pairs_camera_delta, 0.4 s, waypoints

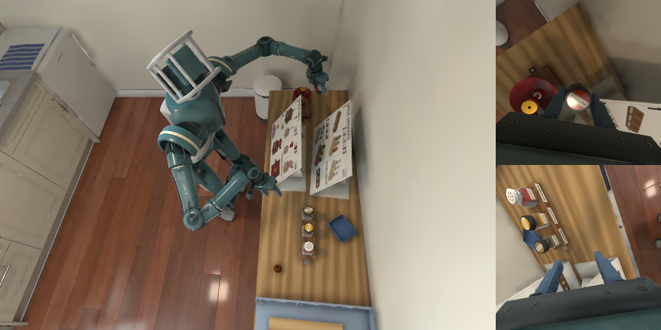R 114 130 1291, 50 54 68, -81 0 59, 60. L 382 -403 1497, 35 48 80, 57 57 -59, 45. Base. Camera 2192, -10 -48 -87

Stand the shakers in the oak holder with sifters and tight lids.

R: position x=+0 y=+0 z=+0 rotation rx=+0.2 ry=-0.1 rz=+0.0 | L: position x=-60 y=-6 z=-79 rotation rx=-3.5 ry=+2.6 rz=-7.0 grip=-10 | base forward=+0 left=+0 turn_left=+0.0
